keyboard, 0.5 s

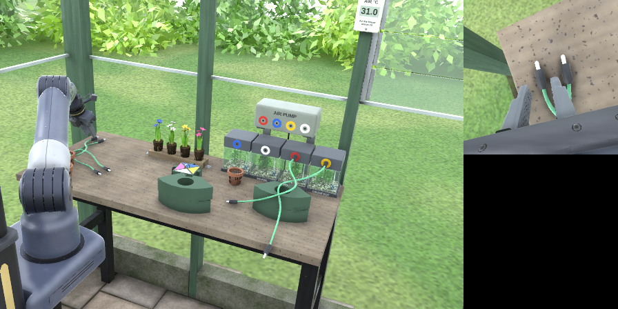R -546 705 1714, 22 88 41, 89 0 -46, 29. Base. Camera 746, 3 41 91, 100 -7 0

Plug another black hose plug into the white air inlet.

> d7 f24 w11
